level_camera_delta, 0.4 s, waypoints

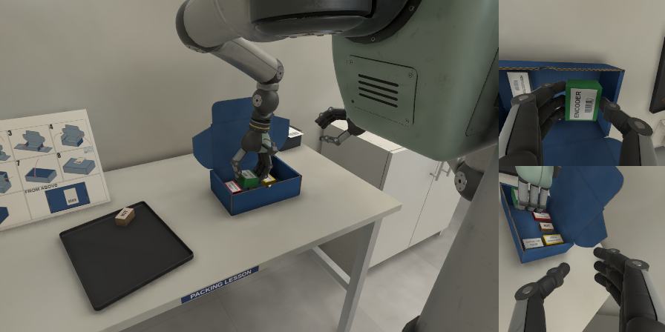R 251 373 929, -79 46 39, 2 -62 78, 37, tips 0 -28 145, 23 26 147, 0 26 147, -23 27 146. L 5 476 808, -19 98 -10, -87 -21 -45, 45, tips 0 32 145, 23 -30 147, 0 -31 147, -23 -31 147. Base. Camera 577, 1 48 88, 100 -2 0

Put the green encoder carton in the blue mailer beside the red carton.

R499500500500500500500t500500500i500500500m500500500r500500500 L490558496501499500485t500488497i500506499m500506499r500506499 B500500500
